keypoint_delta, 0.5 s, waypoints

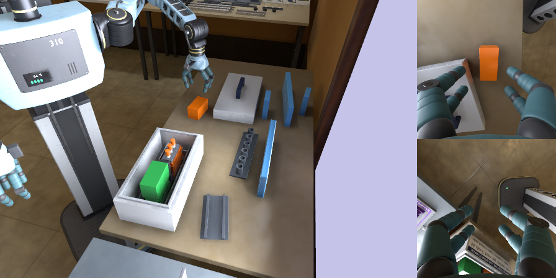R -467 545 427, 0 100 0, -56 0 83, 41, tips 19 -29 131, 19 29 131, -19 29 131, -19 -29 131. L -42 590 988, 0 100 -1, -90 1 44, 63, tips 18 39 131, 19 -40 131, -19 -40 131, -19 39 131. Base. Camera 735, 0 66 75, 100 0 0

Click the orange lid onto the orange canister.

R501500500i500500500m500500500r500500500 L497599506503499502494500504i500500500m500499500r500500500 B500500500
